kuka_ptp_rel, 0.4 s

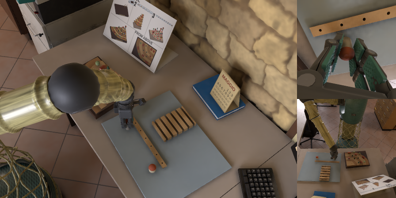R joints 119 25 23 105 -66 -36 82, 711 -222 62, 0 0 -100, -51 -86 0, 23. Torso joints 650. Base. Camera 427 -887 1217, 30 51 -81, 86 -51 0

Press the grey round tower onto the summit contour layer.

PTP_REL {A1 1.12, A2 0.51, A3 0.37, A4 0.51, A5 0.48, A6 -1.01, A7 -0.38}
GRIP(0.0)
